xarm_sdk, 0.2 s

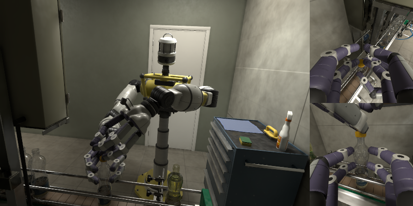R 1153 94 158, 84 53 -8, 53 -85 0, 44, tips 30 -35 233, 29 34 233, -29 30 233, -29 -31 234. L 1168 96 285, 66 -50 -56, -61 -79 -1, 12, tips 29 19 234, 29 -19 235, -29 -18 235, -29 19 235. Camera 1649 486 632, -91 -33 -25, -36 93 6
right.set_servo_cartesian([1152.9, 94.1, 157.8, -179.1, -85.1, 31.1])
right.set_gripper_position(184)
right.move_thumb(29.7, -35.2, 233.2)
right.move_index(29.5, 34.1, 233.1)
right.move_middle(-29.5, 30.4, 232.9)
right.move_ring(-29.5, -31.2, 233.5)
left.set_servo_cartesian([1168.4, 96.0, 284.9, -178.7, -55.7, -38.6])
left.set_gripper_position(49)
left.move_thumb(29.5, 18.7, 234.5)
left.move_index(29.5, -18.6, 234.7)
left.move_middle(-29.5, -18.3, 235.5)
left.move_ring(-29.5, 18.6, 235.2)

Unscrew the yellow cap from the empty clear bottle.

right.set_servo_cartesian([1153.8, 93.5, 152.8, -179.2, -84.8, 31.2])
right.set_gripper_position(123)
right.move_thumb(29.5, -15.8, 226.6)
right.move_index(29.5, 6.6, 223.5)
right.move_middle(-29.5, 2.1, 221.5)
right.move_ring(-29.5, -3.6, 223.2)
left.set_servo_cartesian([1170.5, 95.4, 264.8, -180.4, -54.4, -37.5])
left.move_thumb(29.5, 18.7, 234.4)
left.move_index(29.5, -18.4, 234.7)
left.move_middle(-29.5, -19.3, 235.5)
left.move_ring(-29.5, 18.4, 235.6)
